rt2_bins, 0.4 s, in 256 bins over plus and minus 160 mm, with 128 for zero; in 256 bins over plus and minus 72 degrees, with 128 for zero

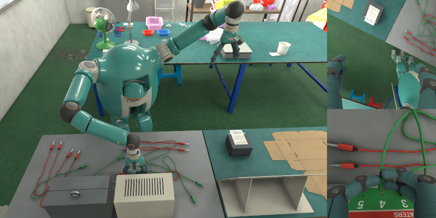R 537 -173 59, 9 -3 -100, 37 93 1, 3, tips 0 -11 129, 12 8 129, -12 10 131. L 398 383 522, 0 0 -100, 0 -100 0, 126, tips 0 75 145, 12 -74 147, -12 -74 147. Base. Camera 1158 -351 1052, -67 35 -65, 45 89 2

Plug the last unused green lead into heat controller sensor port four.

0 133 127 116 128 128 129 255 128 128 128 128 128 128 128 128 128 128 128 128 128 128 128 0 128 128 128 128 128 128 128 128 128 128 128 128
